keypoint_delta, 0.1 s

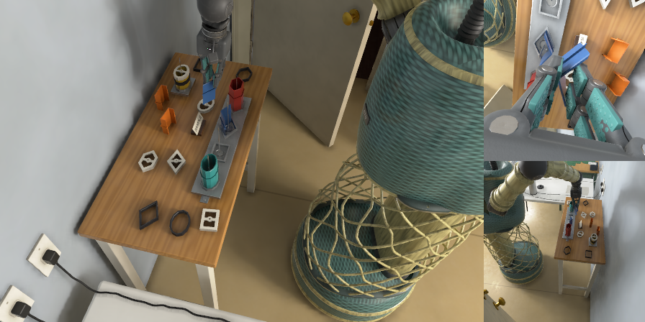R -74 737 852, -7 100 2, -96 -7 28, 16. Base. Camera 1811, 1 80 60, 100 -1 0

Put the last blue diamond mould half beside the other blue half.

R547501495494500502505501496 B500500500
